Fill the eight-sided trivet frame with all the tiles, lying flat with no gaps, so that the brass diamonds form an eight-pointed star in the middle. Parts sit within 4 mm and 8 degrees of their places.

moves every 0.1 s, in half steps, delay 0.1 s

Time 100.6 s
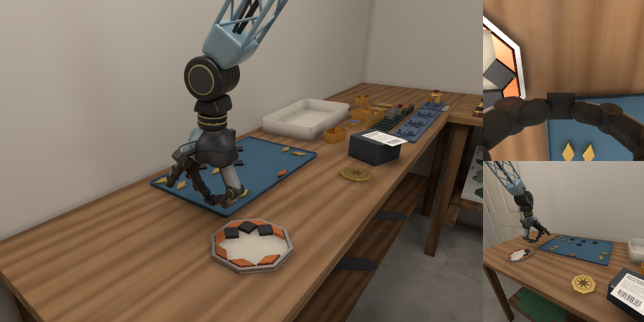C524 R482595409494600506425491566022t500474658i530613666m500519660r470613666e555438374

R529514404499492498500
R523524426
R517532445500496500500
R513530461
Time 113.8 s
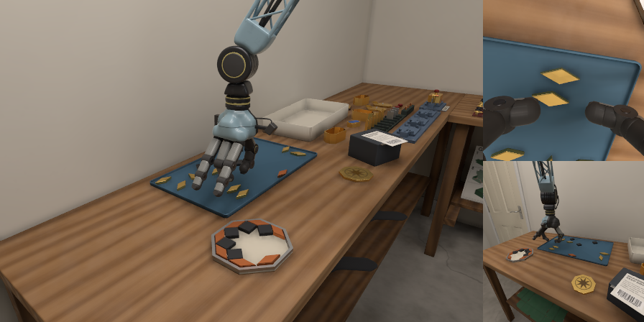C524 R494595450497600493456492411044t500465658i530624657m500532661r470625657e571439442

R502502635500446500500
R502504628500448500500e525548578
R502512610501454502500e517550564
R500520592501462502500e512548551
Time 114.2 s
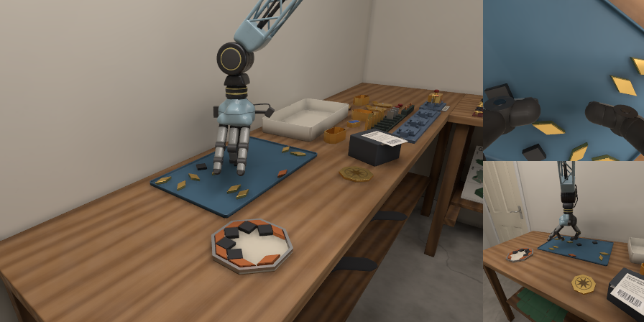C524 R495595477500600492492492401044t500465658i530625657m500532661r470625657e576449459

R501526569501472502500
R501522552500480500500
R500514527500488500500
R498506511
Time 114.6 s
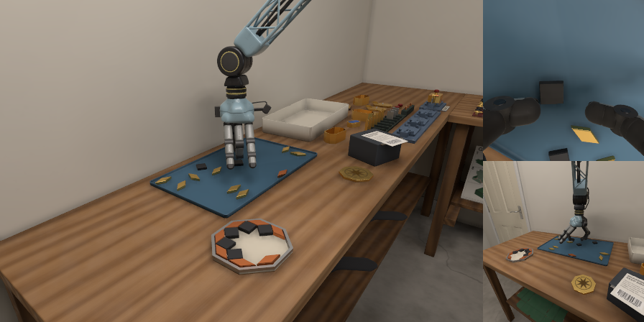C524 R495600491501600492511492401044t500465658i530625657m500532661r470625657e577457465

hold
hold
hold
R501506502m500497500
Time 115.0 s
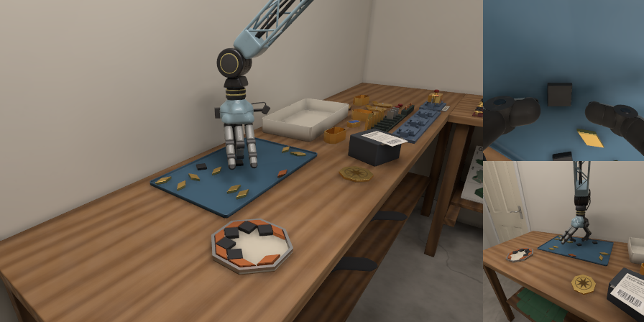C524 R495601491501600492512492401044t500465658i530625657m500532661r470625657e577457465

R501512502500498500500t500503500m500494500
R501520502
R498520501t500504500m500494500
R500520500t500506500m500494500
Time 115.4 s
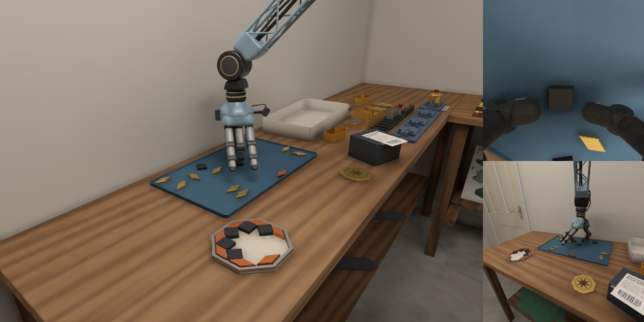C524 R495603492501600492512492401037t500467658i530625657m500527661r470625657e576460466

R500516500m500494500
R500512500m500494499
R500506500t500504499m500494499
Rt500504500m500495500
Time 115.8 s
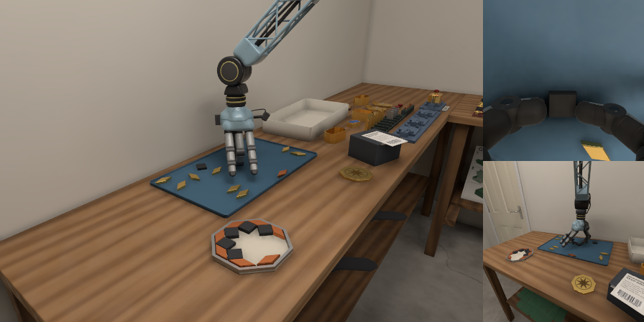C524 R495606492501600492512492401025t500472659i530625657m500520660r470625657e576462466

Rt500504499m500495500
R500500500t500500499m500499499
Rt500501498i500497502m500497498r500496504
Ri500495504r500494505
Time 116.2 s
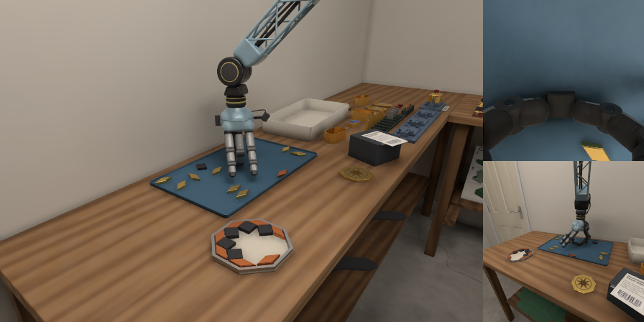C524 R495607492501600492512492401022t500473658i530624658m500518660r470624657e576462466

Rt500502499i500494505m500496498r500494505
Ri500494505
Ri500494505r500495503
Ri500495504r500495504
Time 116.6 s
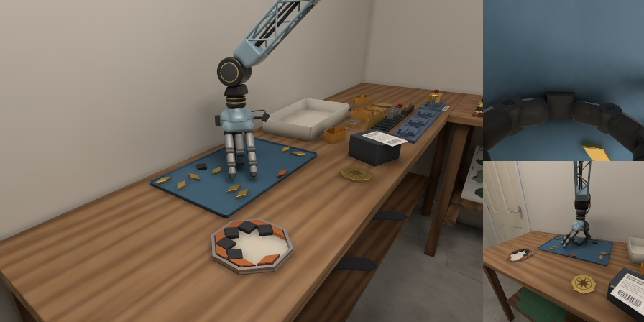C524 R495607492501600492512492401022t500473658i530617664m500518660r470618663e576462466

R500494500
R500482500
R502468486500502500500
R505456459500508500500
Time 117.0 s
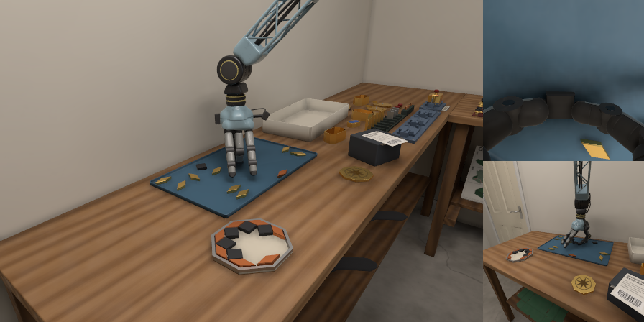C524 R495603491501600492512492401022t500473658i530614666m500518660r470614666e576459466

R505454432500512500500
R503456413500516500500
R506470396500520500500
R508484375500526500500
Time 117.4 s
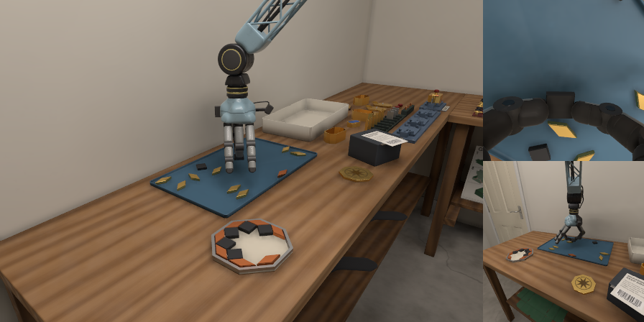C524 R496595475500600492501492400022t500473658i530614666m500518660r470614666e576446457

R511496360499528498500
R511500353499528498500
R511500353499528498500
R510498351500530500500
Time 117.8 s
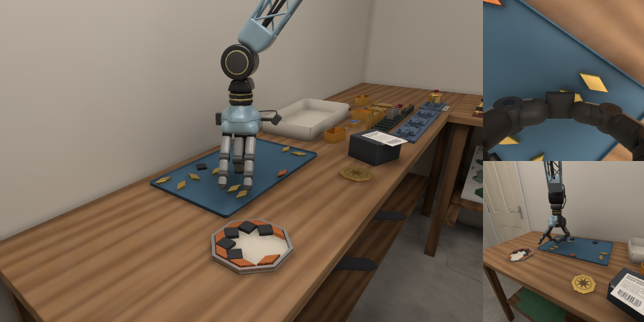C524 R498595446499600492481492402022t500473658i530614666m500518660r470614666e572437441

R508498352500530500500
R509500354499530498500
R509498354499528498500
R511498353500528500500e480476388
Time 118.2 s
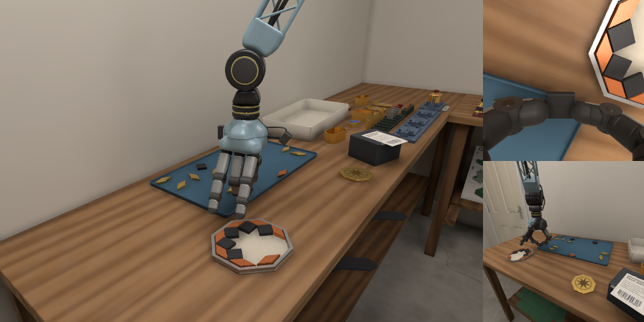C524 R500595416497600493461492408022t500473658i530614666m500518660r470614666e567430421

R510500356498528501500e483480389
R510506366498526501500e484488395
R509514387500522500500e484498410
R507526408499518498500e480512425
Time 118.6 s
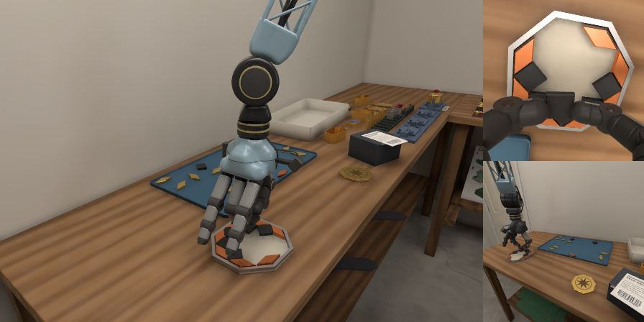C524 R501596392495600493446492416022t500473658i530614666m500518660r470614666e564428404

R504532428499514498500e478518444
R502530449500510500500e482518459
R503518468
R502508486498502501500
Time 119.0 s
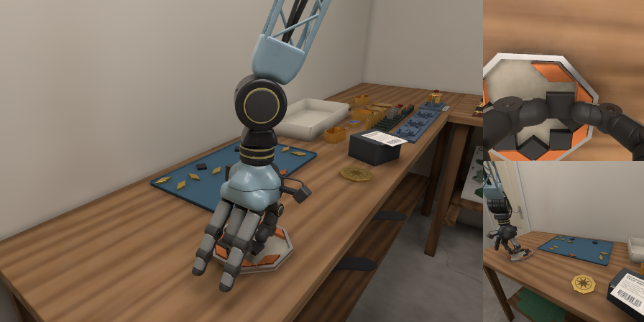C524 R502602378496600494438492422022t500473658i530614666m500518660r470614666e560430391

hold
hold
R500500500
hold
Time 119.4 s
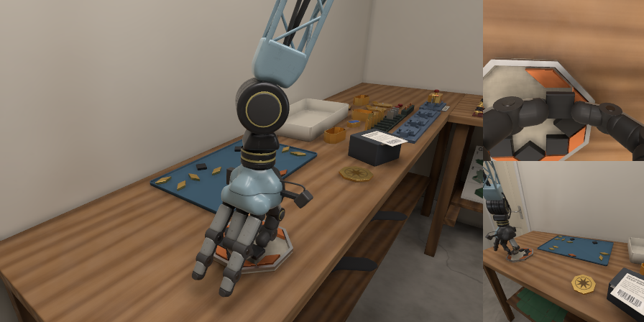C524 R502602377495600493438491422022t500473658i530614666m500518660r470614666e560431390

R500504503500498500500
R499506506500496500500
R501510504500496500500
R500510503
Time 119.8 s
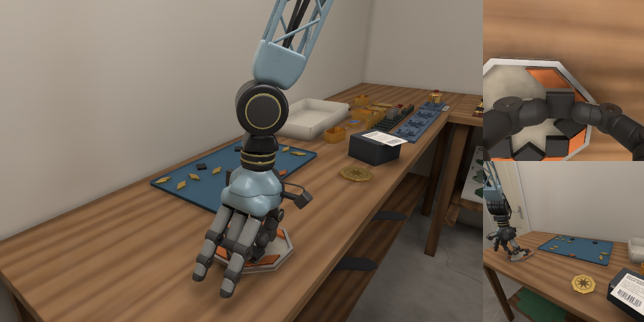C524 R502603378495600493440491421022t500473658i530614666m500518660r470614666e559432391

R501510502
R500510500
R501508502
R500506500
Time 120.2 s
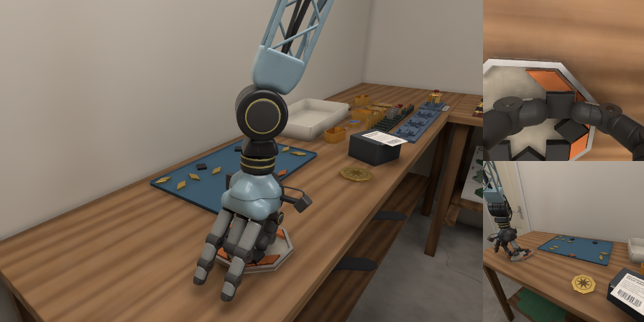C524 R502605378495600493440491421022t500473658i530614666m500518660r470614666e558434391

R500502497501502502500
R501500494500504500500
R502500496500504500500
hold
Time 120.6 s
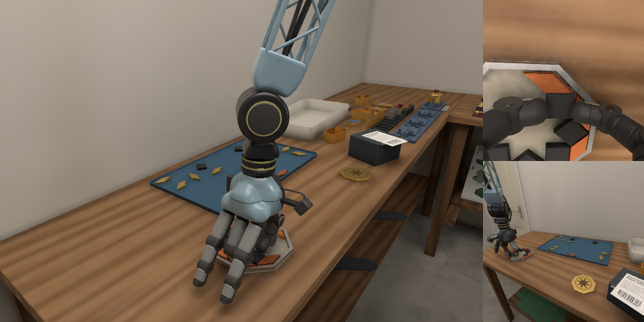C524 R502606377495600493438491422022t500473658i530614666m500518660r470614666e558434390

R500500500
hold
hold
Rt500501500m500498499
R500500500499500498500t500500499m500499500
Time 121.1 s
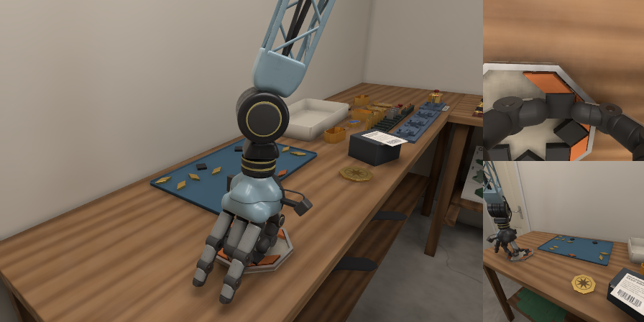C524 R502606377495600493438491422022t500473658i530614666m500518660r470614666e558434390

R500498500t500499500m500501500
R500496500
R500486500t500498500m500502500
R501476504t500496500i500505496m500507500r500505496
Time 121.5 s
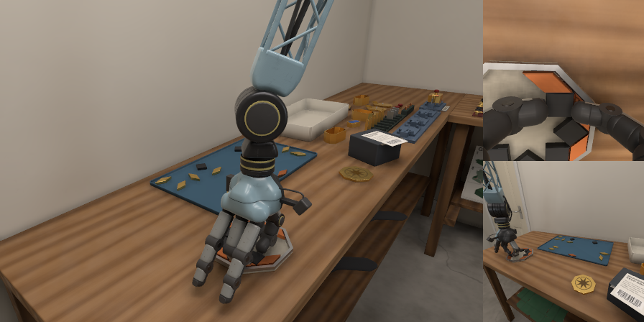C524 R502605377496600493438491422023t500472658i530614666m500518660r470614666e558433391

R495466524500506500500t500495500i500508494m500509500r500508494
R490460547500514500500t500497500i500509493r500509493
R482460570500520500500t500499500i500506495r500506495
R481468581500522500500t500501500i500503497r500503497
